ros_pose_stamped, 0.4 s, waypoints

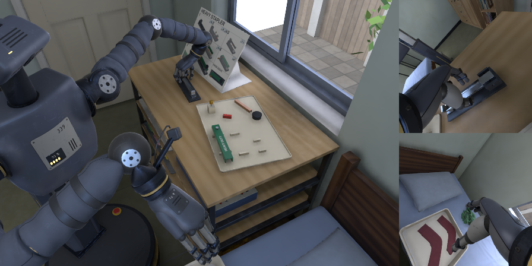R 610 -37 310, 0 0 -100, 100 0 0, 96, tips 15 -12 123, 21 106 124, 4 106 125, -13 107 122, -28 104 102. L 33 739 55, 1 -1 -100, 63 77 0, 40, tips 15 -19 125, 23 -74 126, 6 -74 126, -10 -40 66, -21 -39 60. Base. Camera 806 -273 880, -41 60 -69, 84 54 -3
right_pose: {position: {x: 0.6095, y: -0.0372, z: 0.3096}, orientation: {x: 0.707, y: 0.707, z: -0.001, w: 0.000}}
right_gripper: {position: 0.0960}
right_thumb: {thumb_x: 0.0149, thumb_y: -0.0120, thumb_z: 0.1231}
right_index: {index_x: 0.0211, index_y: 0.1056, index_z: 0.1242}
right_middle: {middle_x: 0.0039, middle_y: 0.1063, middle_z: 0.1253}
right_ring: {ring_x: -0.0125, ring_y: 0.1067, ring_z: 0.1216}
right_little: {little_x: -0.0281, little_y: 0.1044, little_z: 0.1022}
left_pose: {position: {x: 0.0329, y: 0.7390, z: 0.0553}, orientation: {x: 0.336, y: 0.942, z: 0.000, w: 0.007}}
left_gripper: {position: 0.0400}
left_thumb: {thumb_x: 0.0147, thumb_y: -0.0192, thumb_z: 0.1249}
left_index: {index_x: 0.0235, index_y: -0.0742, index_z: 0.1256}
left_middle: {middle_x: 0.0058, middle_y: -0.0743, middle_z: 0.1256}
left_ring: {ring_x: -0.0098, ring_y: -0.0398, ring_z: 0.0658}
left_little: {little_x: -0.0214, little_y: -0.0389, little_z: 0.0598}
base: {forward: 0.0000, left: 0.0000, turn_left: 0.000}

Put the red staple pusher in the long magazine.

right_pose: {position: {x: 0.6096, y: -0.0376, z: 0.3095}, orientation: {x: 0.707, y: 0.707, z: 0.000, w: 0.000}}
left_pose: {position: {x: 0.0957, y: 0.7166, z: 0.0998}, orientation: {x: 0.532, y: 0.847, z: -0.001, w: 0.007}}
left_thumb: {thumb_x: 0.0147, thumb_y: -0.0193, thumb_z: 0.1249}
left_index: {index_x: 0.0235, index_y: -0.0742, index_z: 0.1255}
left_ring: {ring_x: -0.0099, ring_y: -0.0399, ring_z: 0.0650}
left_little: {little_x: -0.0212, little_y: -0.0389, little_z: 0.0600}
base: {forward: 0.0001, left: 0.0000, turn_left: 0.000}
